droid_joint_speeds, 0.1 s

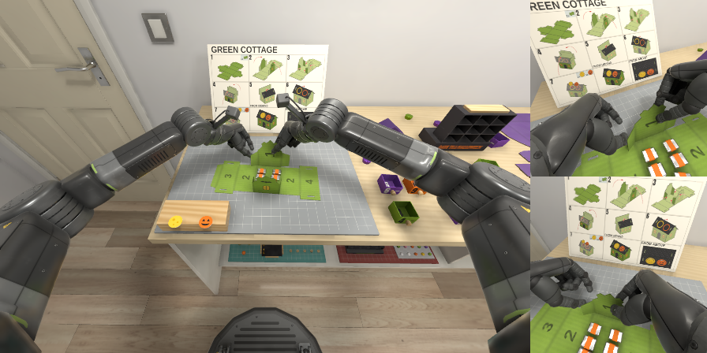R joints 77 32 -73 94 55 -61 83, 583 -31 75, -2 53 -85, 98 -14 -11, 0, tips 16 39 124, 17 50 125, 6 45 63, -10 41 57, -21 41 51. L joints 70 33 -66 89 61 -52 58, 597 48 56, -5 -53 -85, -100 9 0, 8, tips 15 -30 124, 15 -64 125, 7 -43 74, -10 -40 66, -22 -39 59. Torso joints 257. Base. Head 0 45. Camera 109 0 493, 65 0 -76, 0 -100 0

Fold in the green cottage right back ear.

[0.00, 0.00, 0.00, -0.01, 0.00, 0.00, 0.00, 0.99, 0.000, 0.000, 0.000, 0.000, 0.000, 0.000, 0.000, 0.000, 0.000, 0.000, 0.000, 0.000, 0.000, 0.000, 0.000, -0.02, -0.05, -0.02, 0.19, -0.19, -0.09, 0.26, 0.91, 0.000, 0.000, 0.000, 0.000, 0.000, 0.000, 0.000, 0.000, 0.000, 0.000, 0.000, 0.000, 0.000, 0.000, 0.000, 0.000, 0.000, 0.000, 0.00, 0.00, 0.00]
